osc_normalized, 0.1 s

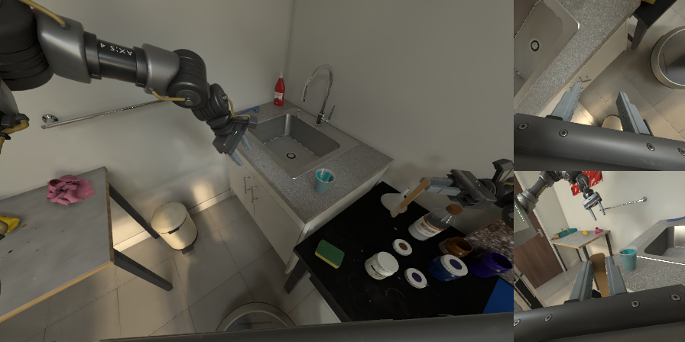R 430 -533 352, 24 97 -4, 97 -24 -2, 21. L 575 18 369, 15 -34 -93, -85 43 -29, 55. Base. Head -3 46. Camera 132 -4 747, 69 -4 -72, -5 -100 0

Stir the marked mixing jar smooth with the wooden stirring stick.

[-0.018, 0.034, -0.009, -0.021, 0.065, 0.003, 0.74, 0.000, 0.000, 0.000, 0.000, 0.000, 0.000, 0.00, 0.000, 0.000, 0.000, 0.000, 0.000]
